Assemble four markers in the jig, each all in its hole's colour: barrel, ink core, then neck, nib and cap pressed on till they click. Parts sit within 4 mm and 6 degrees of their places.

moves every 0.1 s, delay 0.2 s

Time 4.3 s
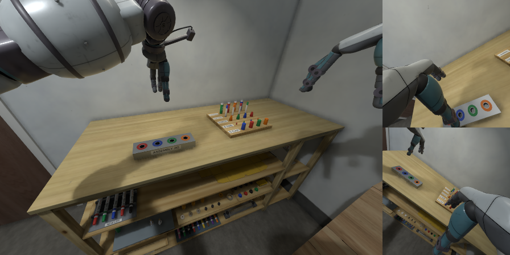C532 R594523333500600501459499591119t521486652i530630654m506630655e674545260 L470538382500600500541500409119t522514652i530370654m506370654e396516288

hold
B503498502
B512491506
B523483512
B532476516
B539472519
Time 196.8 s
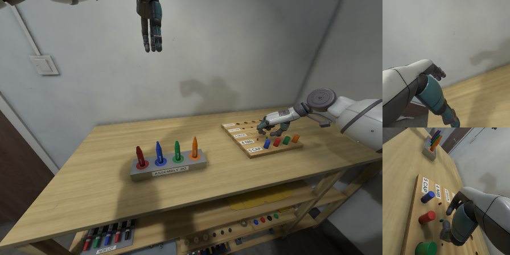C532 R601597392499596529403492524006t524538633i527575635m509554593e668563272 L466498392500600500541500409119t522514652i530370654m506370654e411495289

R500507499t500504500i500495500
R500504500t500504500i500495500
R500502500t500505500i500495500
Rt500504500i501496500
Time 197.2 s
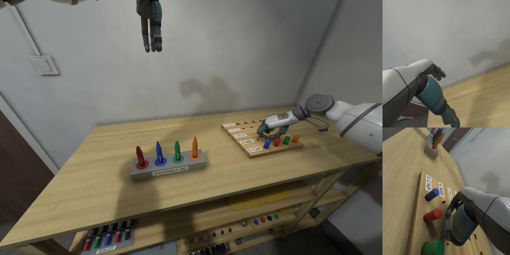C532 R601599392499596529403492524000t524542634i527568636m509554593e669563271 L466498392500600500541500409119t522514652i530370654m506370654e411495289

Rt500500499i500499499
Rt500502498i500498498m500500499
Rt501503497i501496497m500499496
Rt500502499i500498499
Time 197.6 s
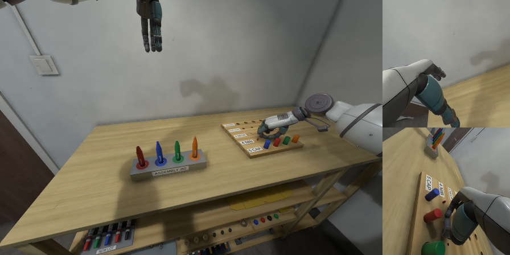C532 R601599392499596529403492524000t524543633i528567635m509554592e669563271 L466498392500600500541500409119t522514652i530370654m506370654e411495289

Rm500500496
Rm500500496
hold
R500499500m500501498
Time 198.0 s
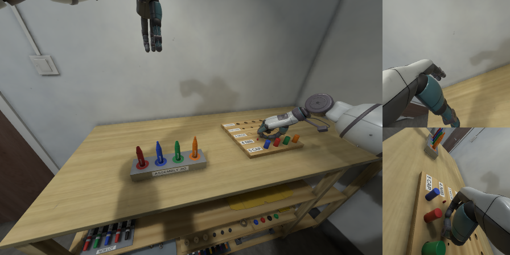C532 R601600392499596529403492524000t524543633i528567635m509554586e669563271 L466498392500600500541500409119t522514652i530370654m506370654e411495289

R500494500
R500488500
R498477500
R495467499
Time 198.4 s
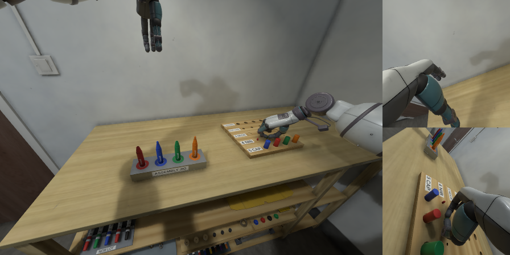C532 R601597392499596529403492524000t524543633i528567635m509555585e669563271 L466498392500600500541500409119t522514652i530370654m506370654e411495289

R484462495500501500500
R472464490
R461470487500502500500
R455479485500502500500
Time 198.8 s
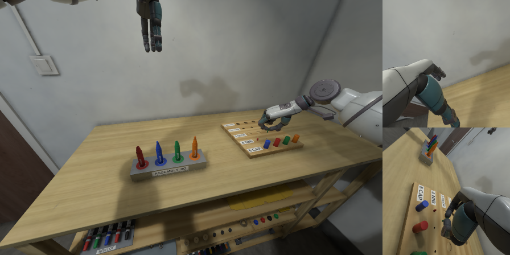C532 R595582390499596529404491525000t524543633i528567635m509555585e668561274 L466498392500600500541500409119t522514652i530370654m506370654e411495289

R453486484500503501500e499486508
R452489483500503501500
R451491483500503501500
R451490483501503501500
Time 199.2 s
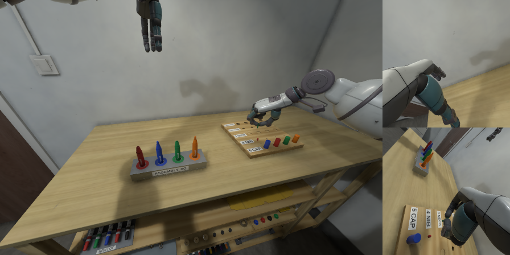C532 R572574382501596529405492530000t524543633i528567635m509555585e667555278 L466498392500600499542500409119t522514652i530370654m506370654e411495289

R451491483500504501500t501503499i501497499m500500499
R451491483500504502500m500500498
R451491483500504502500t501504499m500500497
R452491483501504501500m500500497
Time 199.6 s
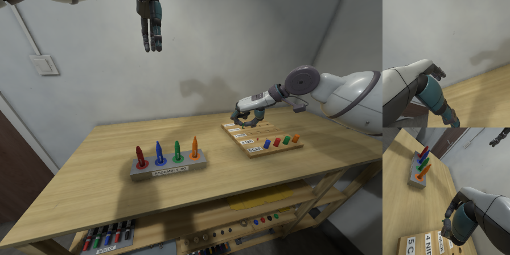C532 R553570376501596529407491535000t524544633i528567635m509555584e664546286 L466498392500600500541500409119t522514652i530370654m506370654e411494289

R452490483501504501500i500497498m500501497
R451490483500504501500i500496498m500501497
R451490483500503501500t500504498
R451491483500503501500e475464529
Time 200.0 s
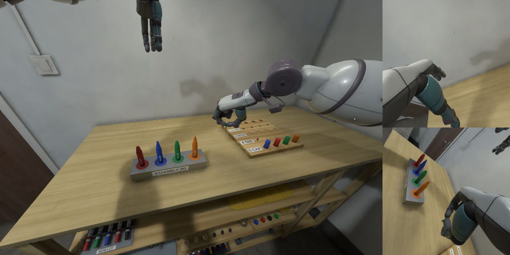C532 R532566369502595530409490541000t524544633i528566635m509556580e658532297 L466498392500600499542500409119t522514652i530370654m506370654e411494289

R452491483500503501500e472465529
R451491483500503501500e467464530
R451490484501502501500
R452492484501501501500
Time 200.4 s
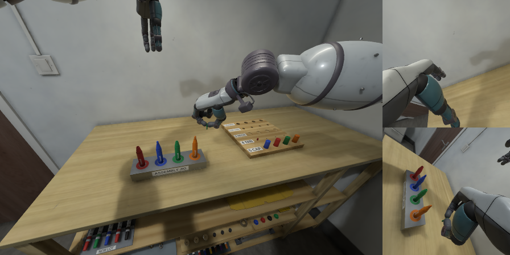C532 R511562361503595530411489545000t524544633i528566635m509556579e645515311 L466498392500600499542500409119t522514652i530370654m506370654e411494289

R456494485500501501500
R463498486t501503499i500497499
R476505491t501502499m500499502
R488511496i500498499m500499503
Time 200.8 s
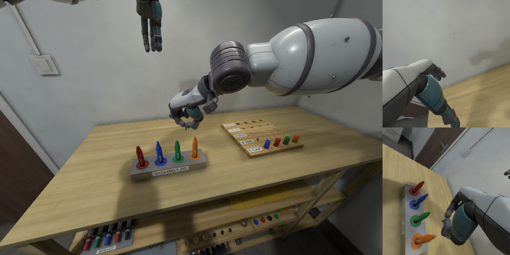C532 R492560355503595530412489547000t524544633i528567635m509556579e628500321 L466498392500600499542500409119t522514652i530370654m506370654e411494289

R496511499m500499504e496506506
R500507500m500500503
R500503500m500500503
hold
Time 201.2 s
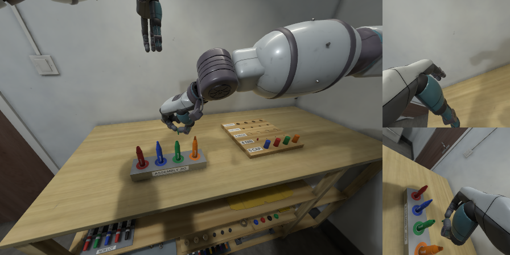C532 R488564354503595530412488547000t524544633i528567636m509555583e624501323 L466498392500600500541500409119t522514652i530370654m506370654e411495289

hold
hold
R501500500
hold
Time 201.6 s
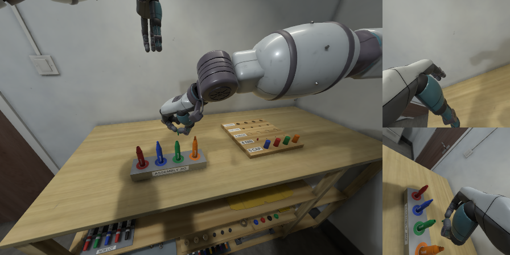C532 R488564354503595530412488547000t524544633i528567636m509555585e625501324 L466498392500600500542500409119t522514652i530370654m506370654e411495289

hold
hold
R499502498
R498504495
R497506493
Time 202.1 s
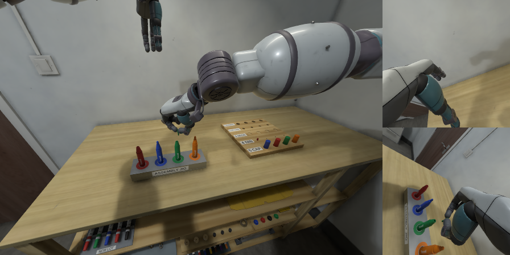C532 R488564353503595530412488546000t524544633i528567636m509555585e625501323 L466498392500600500541500409119t522514652i530370654m506370654e411495289

R497507493
R497506495
R498506497
R499506499
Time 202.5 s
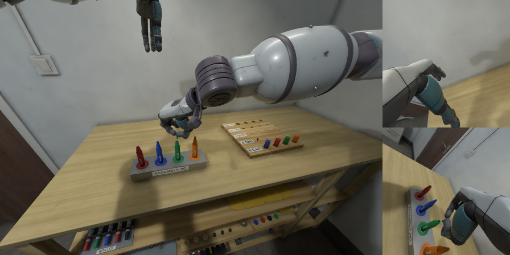C532 R487567351503595530412488547000t524544633i528567636m509555585e623501325 L466498392500600500541500409119t522514652i530370654m506370654e411495289

R500507500
R501508500
R501509500
R500507500
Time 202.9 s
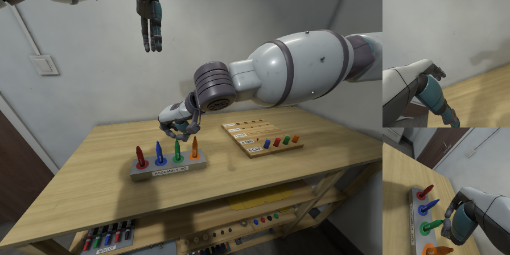C532 R487570351503595530412488546000t524544633i528567636m509555585e623502325 L466498392500600500541500409119t522514652i530370654m506370654e411495289

R500505501
R500503500
R500501500
hold
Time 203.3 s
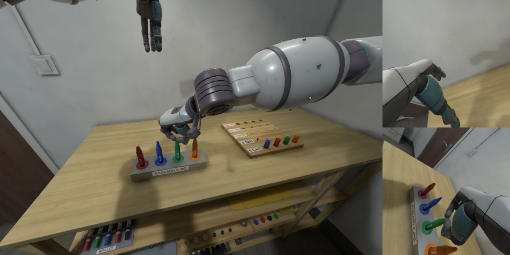C532 R487572351503595530412488546000t524544633i528567635m509555585e623502326 L466498392500600500541500409119t522514652i530370654m506370654e411495289

Rt501502500i501497499
Rt501503499
Rt501505498i501494497m500500499
R500502500t501508497i501492496m500500498
R500504500t502511495i502490494m500500496
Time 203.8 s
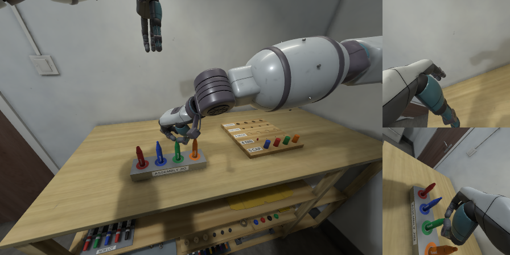C532 R487572351503595530412488546000t525544633i528566635m509555585e622502326 L466498392500600500541500409119t522514652i530370654m506370654e411495289

R500505500t502509496i502491495
R500507501t502511495i502490494m500501497
R500508501t502512495i502488493m500501498
Rt502513494i501487492m500501498
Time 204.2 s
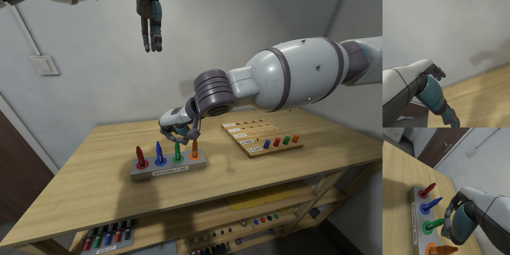C532 R487573351502595530412488546000t525544633i529566635m509555581e622503326 L466498392500600500541500409119t522514652i530370654m506370654e411495289

R501507501t503515494i503486492
hold
Ri501485491
hold
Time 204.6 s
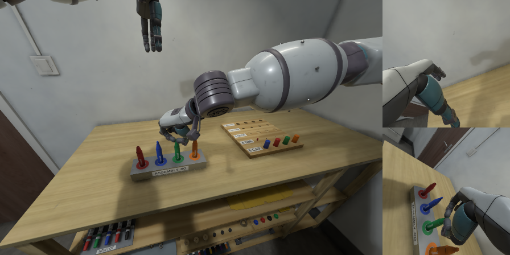C532 R487573351502595530412488546000t524544632i529566635m509556579e622503326 L466498392500600500541500409119t522514652i530370654m506370654e411495289

hold
R500503501t502507497i501492496
R500499501t499500500i499500500
R500498501t499499500
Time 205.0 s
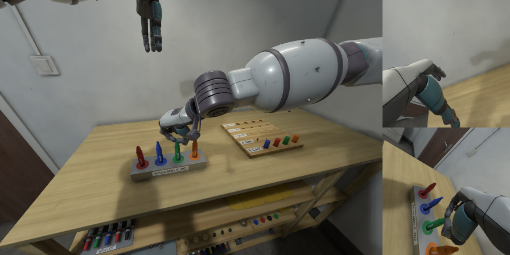C532 R487573351502595530412488546000t524544633i529566635m509556579e622503326 L466498392500600500541500409119t522514652i530370654m506370654e411495289

Ri499501500
Rt500499500i500501500
R500499500t500499500i500502500
R500494500t501495500i500506500m500500501
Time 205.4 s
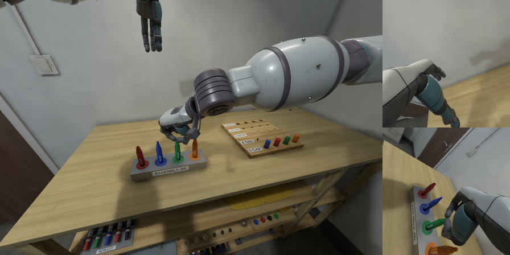C532 R487572351503595530412488547000t523543633i527568636m509556579e622502326 L466498392500600500541500409119t522514652i530370654m506370654e411495289

R501487501t501491500i499511499m500499506
R505479502t500489500i498513499m500500507e508498493
R513476505t500492500m500500507
R527484511500499500500t500497500i499505500m500500507
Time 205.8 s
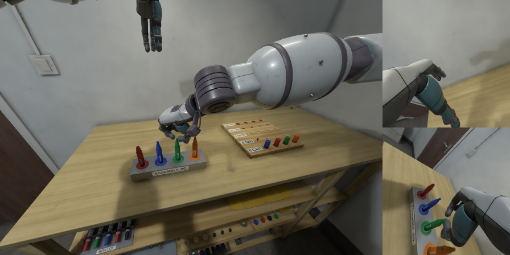C532 R487568351503595530412488546009t524536633i527576635m509555583e624501324 L466498392500600500541500409119t522514652i530370654m506370654e411495289

R540497516t501501501m500499506
R548507519500498500500m500499504
R550511520500497499500t500501500m500499502
R550513520499496499500e539544471
